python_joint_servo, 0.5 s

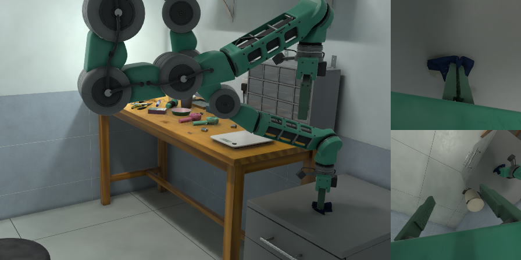R joints -36 -8 93 33 106 164 142, 400 52 1013, 0 0 -100, 0 100 0, 104. L joints 17 9 24 42 154 89 137, 479 382 596, 1 0 -100, 0 100 0, 3. Torso joints 265. Base. Camera 434 -1110 1254, -26 93 -26, 96 28 3
right.servo_j([-0.622, -0.138, 1.630, 0.567, 1.852, 2.856, 2.473])
right.gripper.move(0.104)
left.servo_j([0.297, 0.154, 0.425, 0.730, 2.690, 1.550, 2.390])
left.gripper.move(0.003)
torso.move(0.265)
base.move(0.000, 0.000, 0.000)

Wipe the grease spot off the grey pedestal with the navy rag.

right.servo_j([-0.621, -0.137, 1.630, 0.567, 1.852, 2.855, 2.473])
left.servo_j([0.195, 0.174, 0.404, 0.722, 2.688, 1.548, 2.492])
left.gripper.move(0.000)
